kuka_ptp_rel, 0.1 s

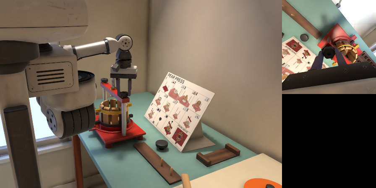R joints -103 100 75 112 76 100 114, 550 315 1010, 1 1 -100, -82 58 0, 37. Torso joints 610. Base. Camera 106 -592 1349, 48 82 -32, 87 -50 2

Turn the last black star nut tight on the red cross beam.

GRIP(52.1)
